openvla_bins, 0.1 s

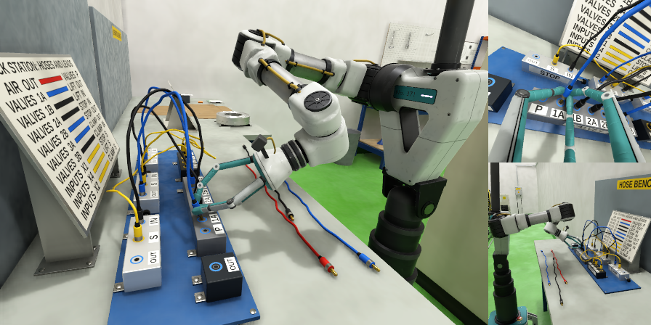R -94 89 547, -88 47 7, -10 -33 94, 6, tips 0 -17 198, 5 3 198, -5 3 197. Base. Camera 354, 6 -94 -35

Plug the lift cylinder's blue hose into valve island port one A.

129 129 129 128 128 128 34 128 128 128 128 128 128 128 128 128 128 128 128
